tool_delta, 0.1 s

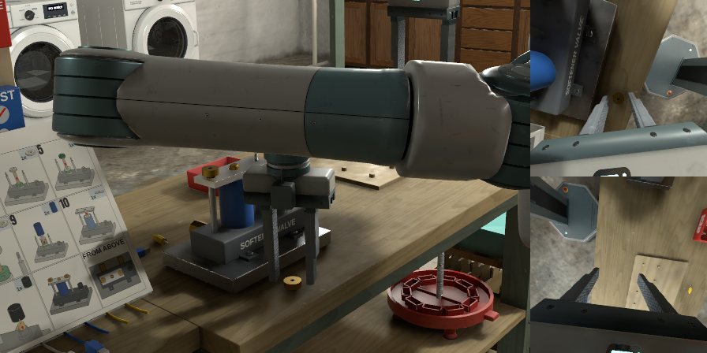R 288 298 1411, 0 100 0, -73 0 68, 90. L 20 511 1025, 1 100 0, 96 -1 -28, 47. Base. Camera 538, -1 32 95, 100 4 0

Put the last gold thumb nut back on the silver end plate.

R500500500 L500500512500500500500 B500500500
